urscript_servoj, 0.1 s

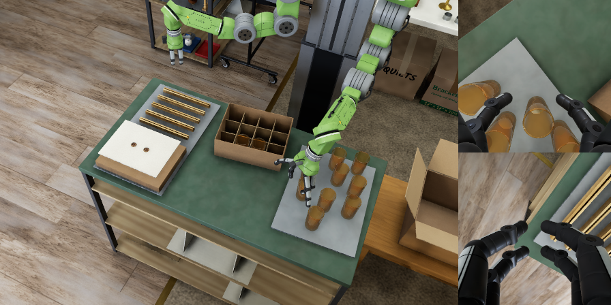R joints 66 -3 65 47 126 140 24, 268 -616 147, 0 0 -100, 81 59 0, 15, tips 19 -15 146, 18 15 147, -18 15 146, -18 -15 147. L joints -5 19 54 29 42 -101 91, 679 94 161, 27 -21 -94, -59 -81 1, 126, tips 18 98 131, 18 -104 128, -18 -38 147, -18 37 147. Torso joints 774. Base. Camera 1588 208 1482, -56 -23 -79, -42 91 3
servoj([1.1529, -0.0489, 1.1305, 0.8211, 2.1993, 2.4479, 0.4143]) # right
rq_move(225) # right
set_thumb([0.019, -0.015, 0.146]) # right
set_index([0.018, 0.015, 0.147]) # right
set_middle([-0.018, 0.015, 0.146]) # right
set_ring([-0.018, -0.015, 0.147]) # right
servoj([-0.0938, 0.3235, 0.9373, 0.5091, 0.7358, -1.7709, 1.5894]) # left
rq_move(0) # left
set_thumb([0.018, 0.098, 0.131]) # left
set_index([0.018, -0.104, 0.128]) # left
set_middle([-0.018, -0.038, 0.147]) # left
set_ring([-0.018, 0.037, 0.147]) # left
set_torso([0.774])
set_base([0.000, 0.000, 0.0000])

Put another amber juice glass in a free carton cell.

rq_move(226) # right
set_index([0.018, 0.016, 0.147]) # right
set_middle([-0.018, 0.016, 0.146]) # right
servoj([-0.0044, 0.4575, 0.8093, 0.4463, 0.7365, -1.7134, 1.4575]) # left
set_thumb([0.018, 0.098, 0.130]) # left
